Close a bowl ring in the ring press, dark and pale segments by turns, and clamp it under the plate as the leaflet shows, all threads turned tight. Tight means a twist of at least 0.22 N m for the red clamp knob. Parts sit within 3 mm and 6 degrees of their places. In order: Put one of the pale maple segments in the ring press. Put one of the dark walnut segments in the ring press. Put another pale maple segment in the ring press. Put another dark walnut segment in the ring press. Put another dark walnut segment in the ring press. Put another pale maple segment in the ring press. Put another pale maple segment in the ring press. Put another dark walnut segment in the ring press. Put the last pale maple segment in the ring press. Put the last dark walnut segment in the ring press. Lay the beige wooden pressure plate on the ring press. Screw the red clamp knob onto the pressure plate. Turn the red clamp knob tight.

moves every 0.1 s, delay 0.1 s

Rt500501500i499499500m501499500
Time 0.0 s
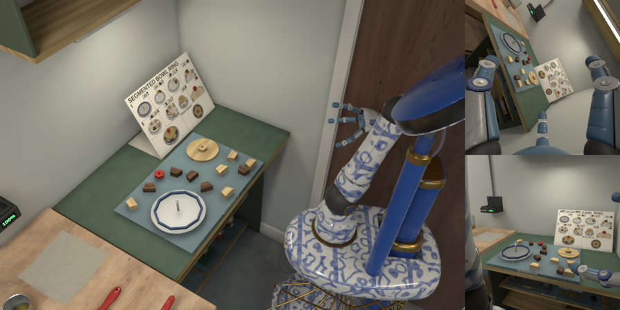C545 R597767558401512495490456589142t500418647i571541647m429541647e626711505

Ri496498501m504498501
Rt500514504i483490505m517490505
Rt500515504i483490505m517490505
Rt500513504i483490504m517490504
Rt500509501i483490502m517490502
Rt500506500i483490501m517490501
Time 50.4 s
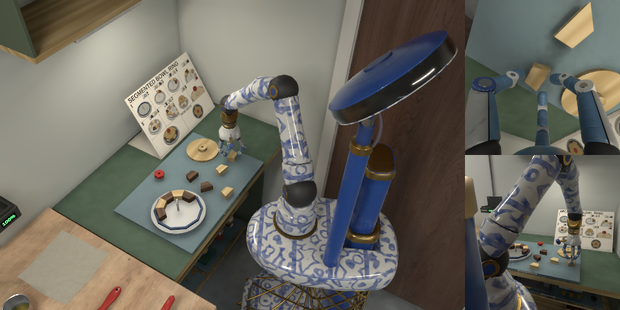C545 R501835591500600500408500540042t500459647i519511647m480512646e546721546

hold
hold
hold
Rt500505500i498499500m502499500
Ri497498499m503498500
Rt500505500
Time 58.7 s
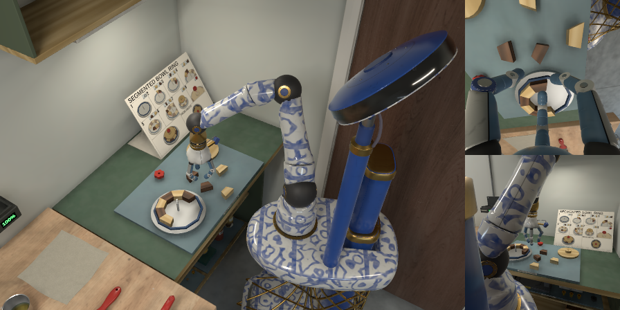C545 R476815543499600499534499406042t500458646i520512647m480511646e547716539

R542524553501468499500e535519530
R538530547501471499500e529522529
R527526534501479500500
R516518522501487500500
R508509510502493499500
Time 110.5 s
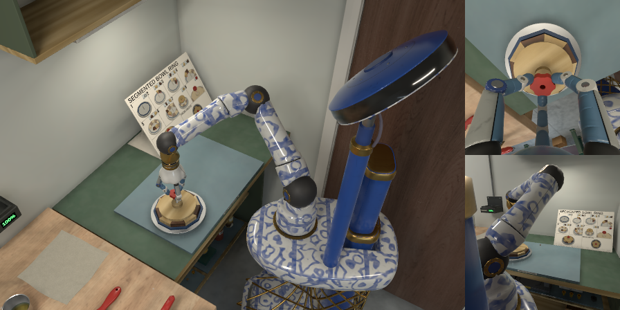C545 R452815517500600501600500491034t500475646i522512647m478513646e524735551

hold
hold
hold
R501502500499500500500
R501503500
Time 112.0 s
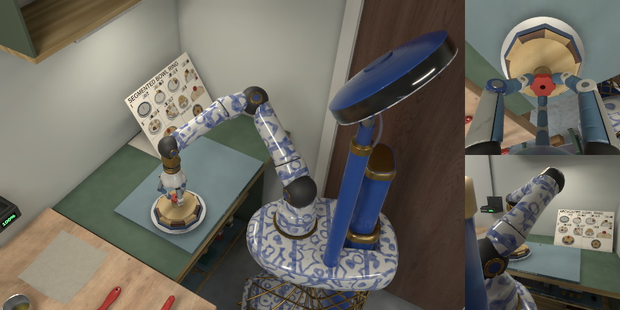C545 R453819516500600500600500492034t500476646i522513647m478513646e523737552

R500501500500544500500t500512495
R500501500500555500500
R500501500500560500500e501483482
R500501500500561500500
R500501500500561500500i482492492m515490493
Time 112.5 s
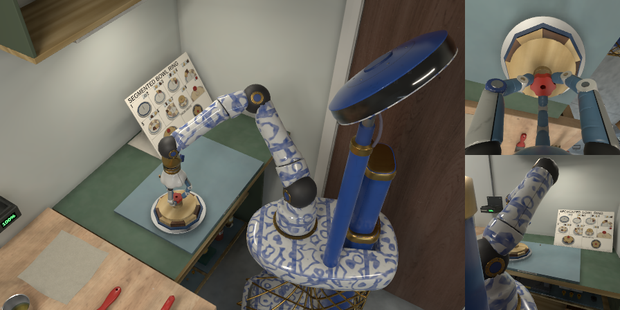C545 R453819516500600500565500424034t500476646i523512647m479514646e524729545

R500501500500561500500
R500501500500561500500e500488480
R499501500500561500500
R499501500500561500500
R499501500500561500500
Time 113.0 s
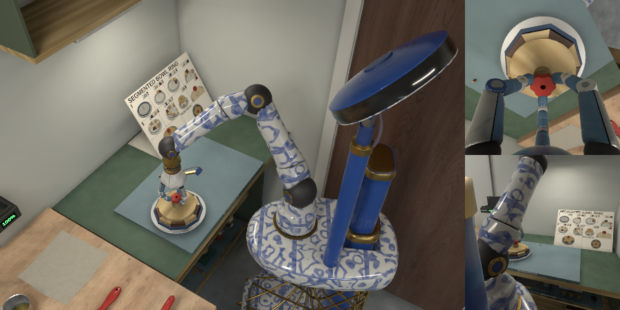C545 R453819516500600500461500408034t500476646i522512647m478513646e524722534

R499501500500561500500
R499501500500560500500e499493485
R499501500500560501500
R499501501500561500500
R499501501500561500500
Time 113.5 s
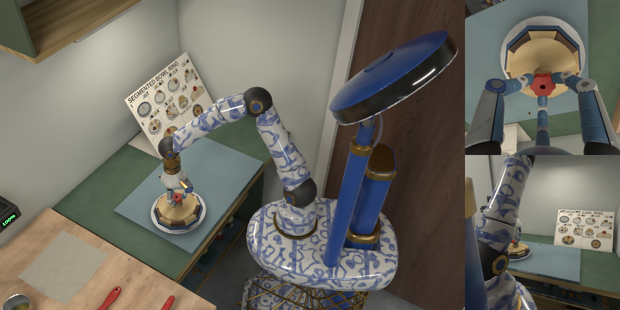C545 R453819516500600500400500492034t500476646i522512647m478513646e523717524

R499501501500561500500
R499501501500561501500e499497488
R499501501500561500500
R499501501500561500500
R499501501501561500500i482494492
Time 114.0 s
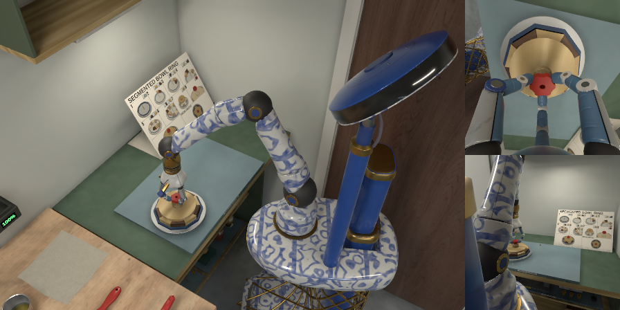C545 R453819516500600500448500585034t500475646i522512646m478512646e522715517

R500501501501561500500
R500501501500560500500
R500501501500561500500e499499492
R500501501501561500500
R500501501501561500500
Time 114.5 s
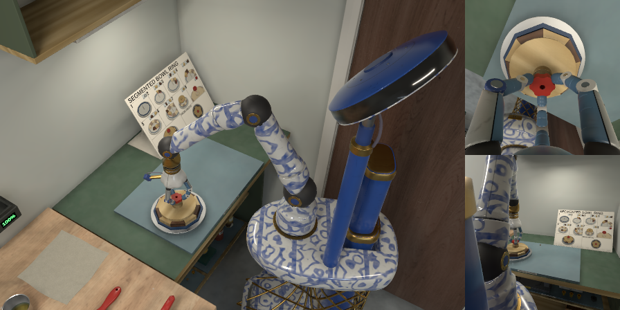C545 R453820516500600499552501586034t500475646i521512646m477512646e522714510

R500501501500558500500i484492493m517493493
R500501501500547500500
R500501501501535500500
R500501501501528500500
R501502501500526499500e495501479
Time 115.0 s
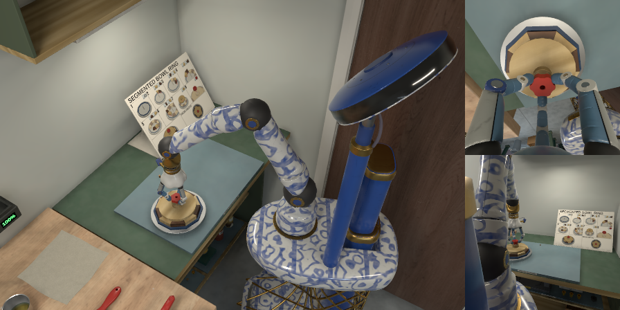C545 R453820516500600500599500512034t500476646i521513646m477513646e521714505

R501502501500526499500e490503460
R501502501501527499500e487507447
R501501501501526500500e486512446
R500500501501516500500e491510463
hold
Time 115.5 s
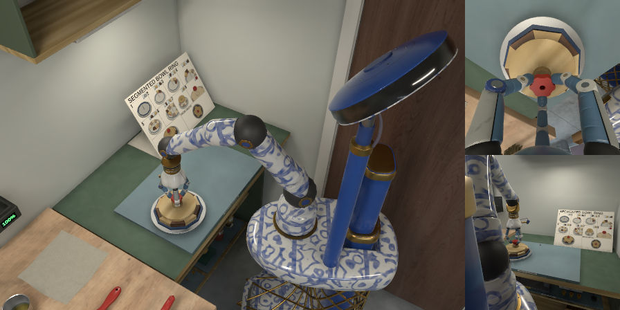C545 R453820516500600499593500464034t500476646i521513646m477513646e516716487

hold
hold
R500500500500500500500
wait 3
R500500500500500500500
hold
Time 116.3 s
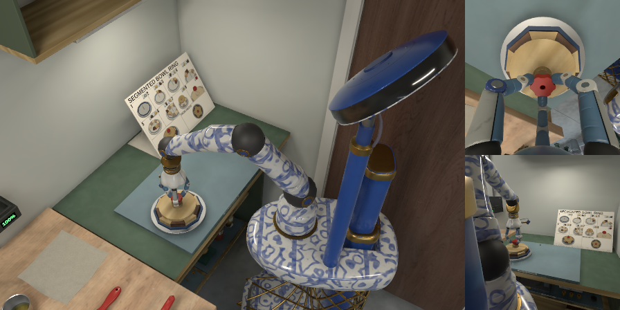C545 R452820516500600500591500459036t500475646i522513647m477513646e516717483

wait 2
Rt500508497i488493495m512494495
Rt500502499i496498499m504498499
Rt500499500i501500500m499500500
Rt500499500i501501500m499501500
Rt500498500i501501500m499501500
Rt500498500i502501500m498501500
Rt500496500i503502500m497502500
Rt500497500
Rt500497500i503501500
hold
R500500500500497500500
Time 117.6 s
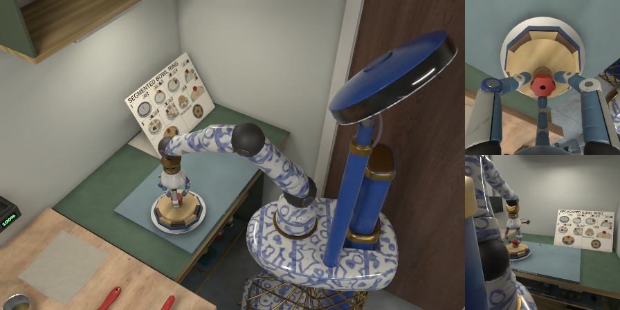C545 R452820516500600500591500459045t500470646i526516647m473516647e516718483

R500500501500485500500t500499501
R500500501500470500500
R500500501500455500500
R500500500500445500500
R500500500500440500500
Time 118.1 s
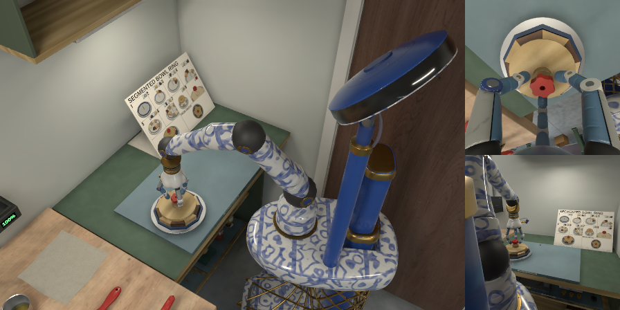C545 R452820516500600500600500497048t500468647i528516647m473516647e516717486

R500500500500439500500
R500500500500439500500
R500500500500439500500
R500499500500440500500
R500499500500440500500
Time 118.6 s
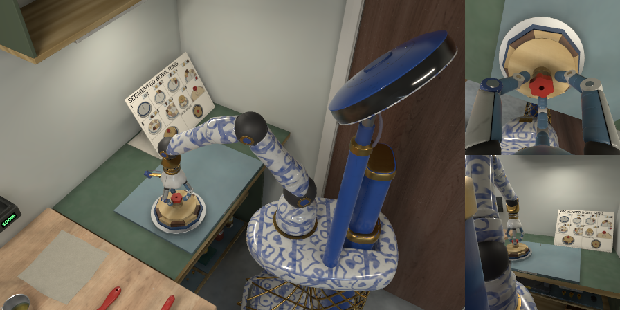C545 R452820516500600500548500587048t500468647i528516647m473516647e518715492

R500500500500439500500
R500500500500439500500
R501500500500439499500
R500500500499439499500
R500500500499439500500
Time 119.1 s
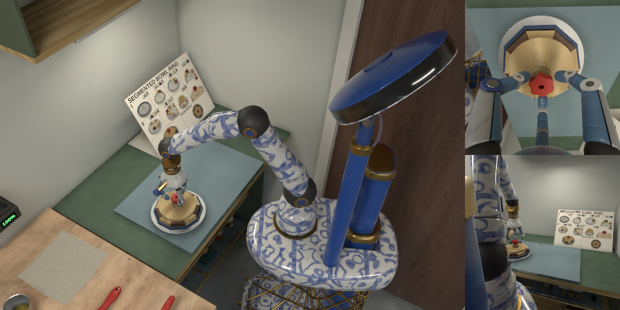C545 R453820516500600501445499583048t500468647i528516647m473516647e519714498

R500500501500439500500
R500499500500439500500
R500500500500439500500
R500500500500439500500
R500500500500440500500
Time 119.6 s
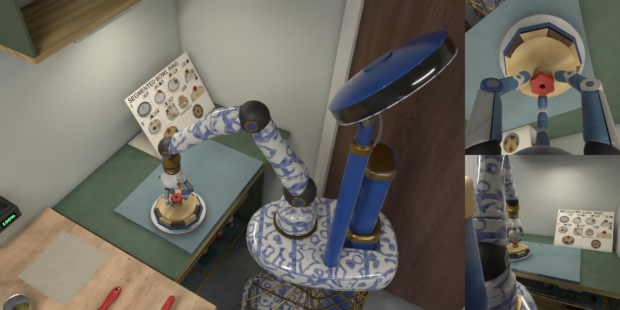C545 R452820517500600500401500488048t500468647i528516647m473516647e521714504

R500500500500440499500
R500500500500439500500
R500499500500439500500
R500499500500439500500
R500500500500439500500
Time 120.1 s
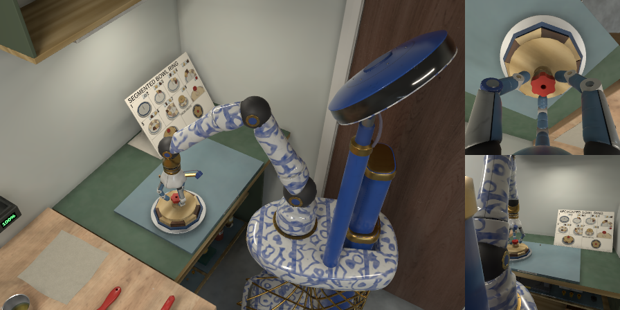C545 R453820517500600500465500406048t500468647i528516647m473516647e521714509

R500500500500439500500
R501500500500440500500
R500500500500439500500
R500500500500439500500
R500500500500442500500
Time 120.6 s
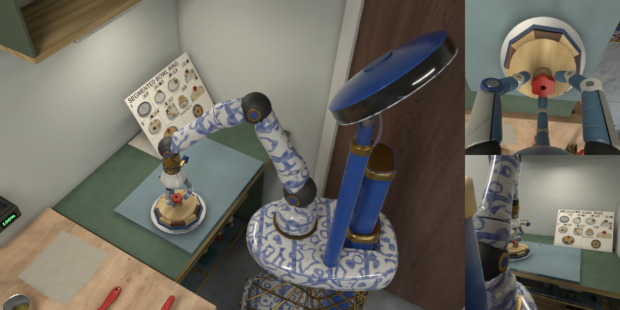C545 R453820516500600500567500426048t500468647i528516647m473516647e522715515

R500500500500452500500
R500500500500464500500
R500500500500480500500
hold
hold
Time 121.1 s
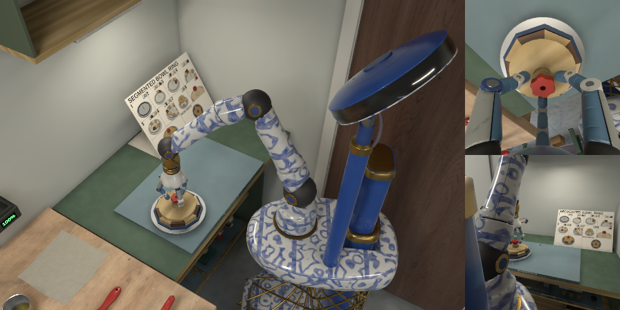C545 R452820517500600500600500493048t500468647i528516647m473516647e522716520

hold
R500499500
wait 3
Rt500504500i496498500m503498500
R501500499t500506500i495497500m504497500
Rt500506500i495497500m504497500
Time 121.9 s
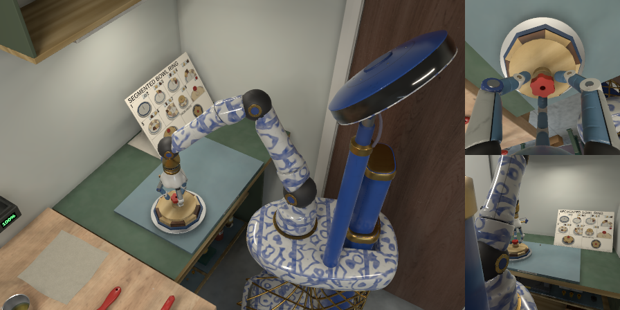C545 R452820517500600500600500493044t500470647i526515647m474515647e523716520

R500499500t500506500i495497500m504497500
Rt500501500i499500500m502499500
Rt500506498i492496497m507496498
Rt500511495i486492493m513492494
Rt500515494i482490491m518490491
R500500500500503501500t500514494
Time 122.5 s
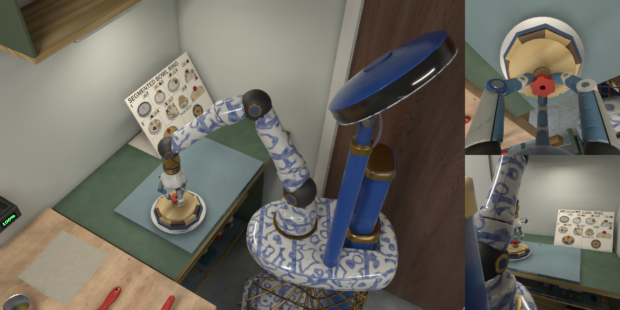C545 R453820516500600500600500493035t500475647i522513647m477513647e523716520

R500499500500515501500
R500499500500529500500m516490492
R500499500500544500500
R500499500500555500500
R500499500500560500500
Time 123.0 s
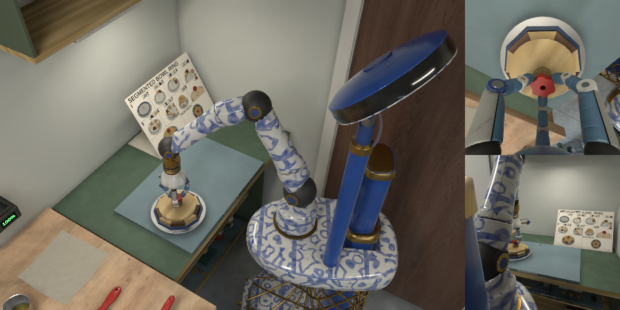C545 R453820516500600500585500447035t500476646i522513646m477514646e523715518

R500499500500561500500
R500499500500561500500
R500499500500561500500
R500499500500561500500
R500499500500561500500
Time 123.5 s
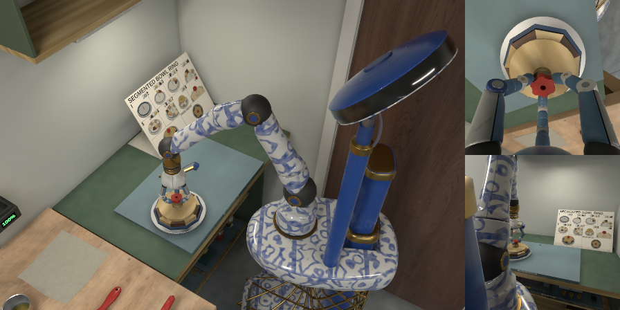C545 R453820516500600500492500400035t500476646i522512647m478514646e522714511

R499499500500561500500
R499499500500561500500
R499499500500561500500
R499499501500561500500
R499499501500561500500
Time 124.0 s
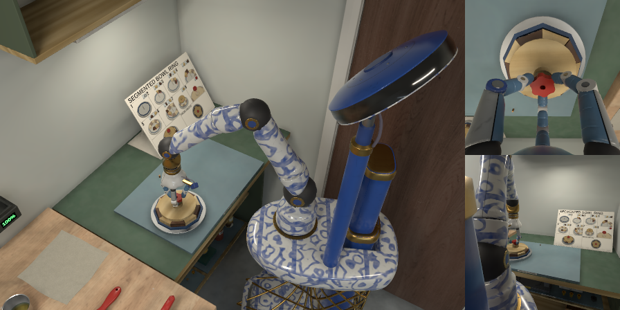C545 R453820516500600500408500462035t500475647i522512646m478513646e521714506

R499499501500561500500
R500499501501561500500
R500499501501561500500
R500499501501561501500
R500499501500561501500
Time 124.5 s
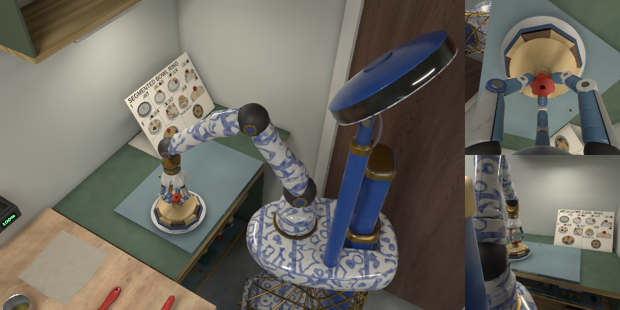C545 R453820516500600500424500565035t500475647i522512646m478513646e520714500

R500499501500561500500
R500499501500561500500
R500499501501561500500
R500499501500561500500
R500499501500561500500
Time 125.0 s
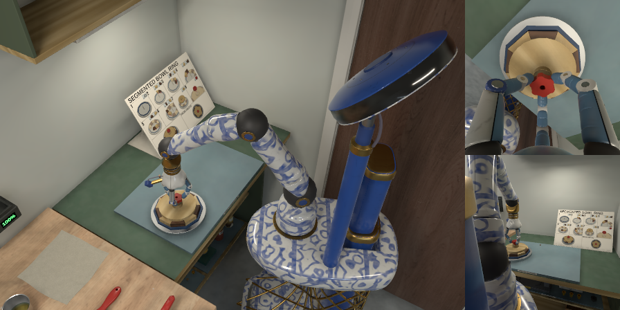C545 R453820516500600500523500597035t500475647i522512646m478513646e519714495

R501499501500561500500
R501499501501561500500
R500499501501561500500
R500499501500561500500
R501499501500559500500
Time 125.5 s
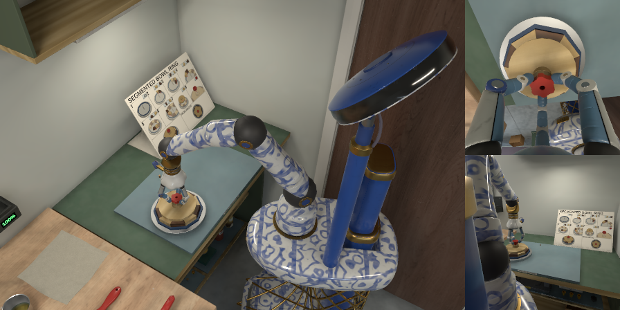C545 R453820516500600500597500524035t500475647i521512646m477513646e517716489

R501499501500549500500
R500499500500536500500e496505486
R500499500500519500500
hold
R500499501500501500500
